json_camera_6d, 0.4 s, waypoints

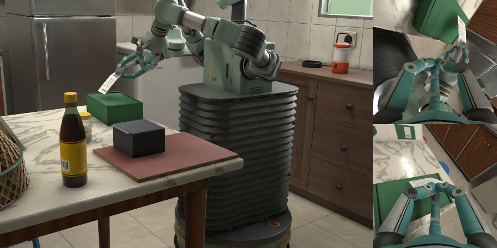R -258 -201 1713, -90 40 15, 12 -10 99, 0, tips 0 -6 147, 5 3 145, -7 6 145. L -139 -215 1589, -32 62 72, -94 -28 -18, 0, tips 0 7 146, 7 -4 147, -7 -4 147. Base. Camera 453, 2 -96 -27
{"right": {"position": [-0.258, -0.201, 1.713], "rotation": [-0.410, -0.911, -0.045, 0.122, -0.104, 0.987], "gripper": 0.000, "thumb": [0.000, -0.006, 0.147], "index": [0.005, 0.003, 0.145], "middle": [-0.007, 0.006, 0.145]}, "left": {"position": [-0.139, -0.215, 1.589], "rotation": [-0.089, 0.734, -0.673, -0.943, -0.279, -0.180], "gripper": 0.000, "thumb": [0.000, 0.007, 0.146], "index": [0.007, -0.004, 0.147], "middle": [-0.007, -0.004, 0.147]}, "base": [0.000, 0.000, 0.000]}

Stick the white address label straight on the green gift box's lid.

{"right": {"position": [-0.264, -0.171, 1.719], "rotation": [-0.412, -0.909, -0.062, 0.119, -0.121, 0.985], "gripper": 0.000, "thumb": [0.000, 0.004, 0.142], "index": [-0.005, -0.003, 0.140], "middle": [0.001, 0.000, 0.140]}, "left": {"position": [-0.174, -0.199, 1.591], "rotation": [-0.090, 0.733, -0.674, -0.943, -0.281, -0.180], "gripper": 0.000, "thumb": [0.000, 0.003, 0.145], "index": [0.002, -0.001, 0.144], "middle": [-0.002, -0.001, 0.144]}, "base": [0.000, 0.000, -0.001]}
